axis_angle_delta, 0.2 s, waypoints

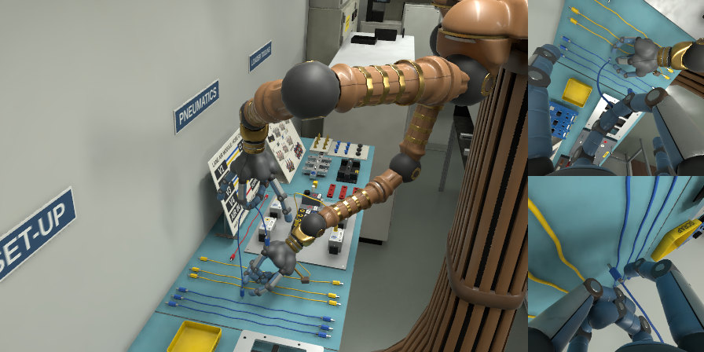R 602 224 47, 61 48 -63, 52 36 78, 0, tips 0 24 141, 30 0 179, 0 -21 104, -30 0 179. L 590 248 357, 0 0 -100, -27 -96 0, 0, tips 0 7 163, 115 0 177, 0 -8 163, -116 0 177. Base. Camera 252 1447 1071, 22 -87 -44, -97 -26 2

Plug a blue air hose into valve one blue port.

right position: 1.3 1.0 -0.6; rotation: 0.99 -0.11 0.01 0.4; thumb: 0.0 1.3 -2.2; index: 0.0 0.0 0.0; middle: 0.0 -0.3 0.4; ring: 0.1 0.1 0.0
left position: 0.2 0.1 0.0; rotation: 0.21 -0.96 0.19 0.1; thumb: 0.0 -2.0 -1.9; index: 0.1 0.0 0.0; middle: 0.0 2.9 -3.0; ring: 0.0 0.0 0.0
base: 0.0 0.0 0.0
